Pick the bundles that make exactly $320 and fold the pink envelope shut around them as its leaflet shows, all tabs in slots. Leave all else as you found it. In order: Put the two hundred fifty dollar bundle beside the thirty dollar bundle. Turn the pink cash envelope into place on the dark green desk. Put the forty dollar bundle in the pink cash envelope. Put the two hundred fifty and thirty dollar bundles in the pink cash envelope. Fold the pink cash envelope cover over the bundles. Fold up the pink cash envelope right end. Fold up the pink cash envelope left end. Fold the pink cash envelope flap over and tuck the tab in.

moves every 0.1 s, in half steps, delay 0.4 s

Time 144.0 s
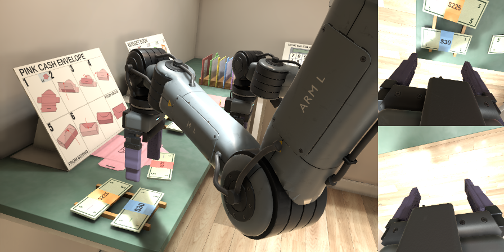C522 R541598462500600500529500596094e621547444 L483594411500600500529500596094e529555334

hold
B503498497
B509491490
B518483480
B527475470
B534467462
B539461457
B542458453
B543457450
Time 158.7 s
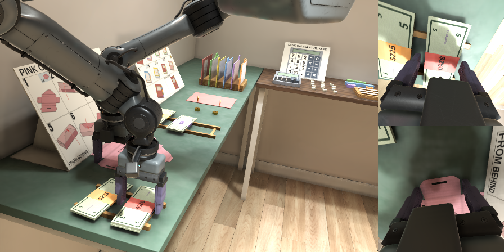C522 R455626469500600500404500529079e510520501 L482621415500600500596500473082e429511374

L497454501
L489448508502500501460
L461466530513502500460e492460465
L431490556528502498460e500452440
L412502569536502499500e508460437
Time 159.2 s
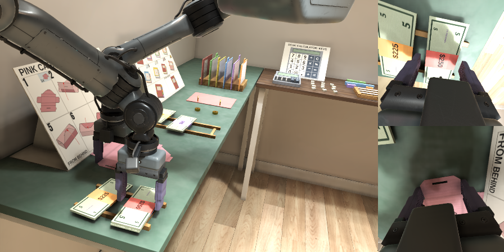C522 R455626469500600500404500528079e510520501 L482618415500600500596500473082e428510374

L403506578538504498500e510472452
L400508579538504498460e507482466
L401508577538502500460e504492482
L407508573538502500465e502502496
L414508569536504499500e500510509
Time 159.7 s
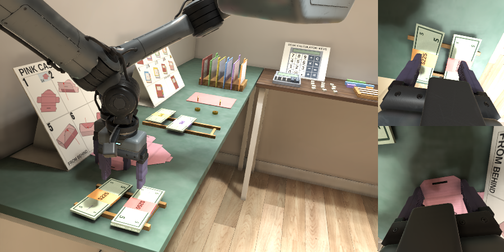C522 R455626469500600500404500528079e511520501 L468611426501599517596504473071e427499363

L437516557525502499500
L463524544513500500500
L480532541506500501500
L487536536
L493534532
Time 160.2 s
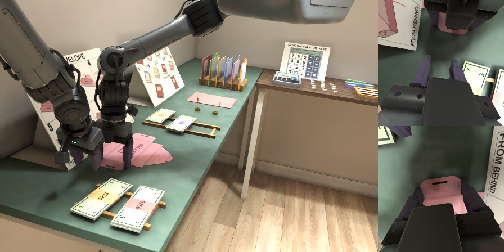C522 R455626469500600500404500528079e511520501 L442613447503587549595512472035e428498360

L494530526
L498518514
hold
hold
hold
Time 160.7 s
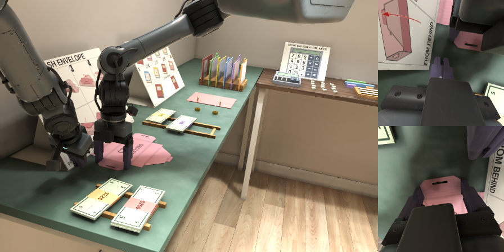C522 R455626469500600500404500528079e511520501 L435621458503584554595514473005e427505370

hold
hold
hold
L502502496
hold
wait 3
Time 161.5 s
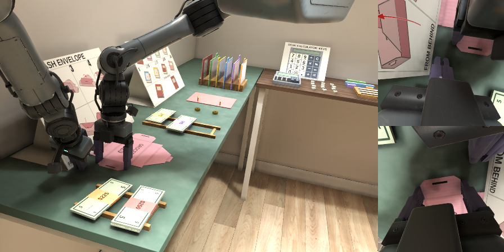C522 R455626469500600500404500528079e511520501 L435623459503584554595514473005e427507373

hold
hold
hold
hold
hold
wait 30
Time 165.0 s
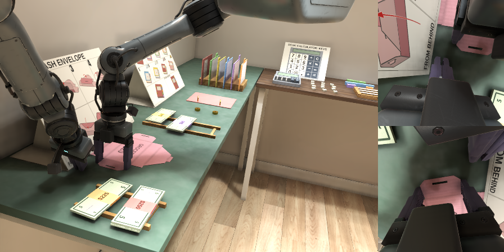C522 R455626469500600500404500528079e511520501 L435624459503584554595514473005e427507372

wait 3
L497500501
L494500504
R506504501 L491500505
R511504501500498500500 L492500503
R514502502 L492502503
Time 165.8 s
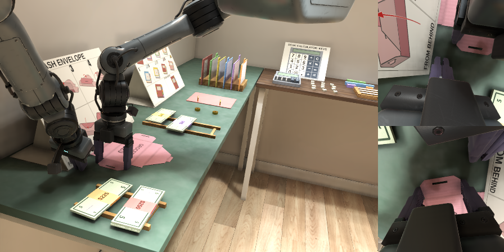C522 R455626469500600500404500528079e511520501 L435624459503584554595514473005e427507372

R518502504501496498500 L491502505
R518502504 L488500506
R515502505498498499500 L487500505
R513502504 L487502505
R513502504501498498500 L487502505
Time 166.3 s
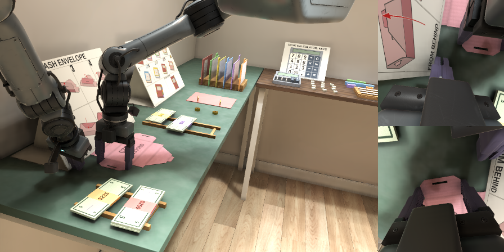C522 R456626469500600500404500527079e511520503 L433624460504584554595514472004e427507373

hold
hold
R506502501
hold
hold
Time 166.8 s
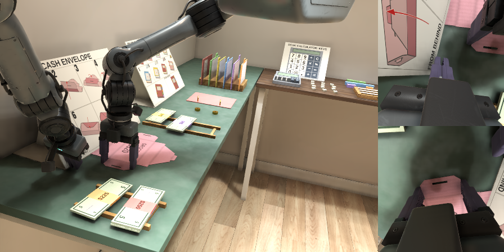C522 R459626470500600500403500524079e512521506 L431624461504584554595513472004e427507374

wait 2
R502502501500500500515
R497498501
R497480501
R498462504500504500500 L501500498499500502540
R497462516500524500500 L514492489494504504540e493486501
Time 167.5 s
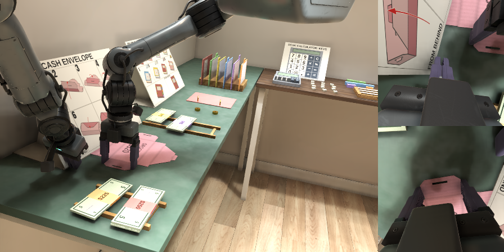C522 R459626470500600500403500524079e513521507 L430624461504584554595514473004e427507374

R499472530499546502500 L534484481485508504540
R498486546498566504500e520504543 L551478473476508504540
R496496554496580503500 L565476467465504503540
R496500556496584503500 L570478465453494502540
R497500556498584504500 L569482471445486500540
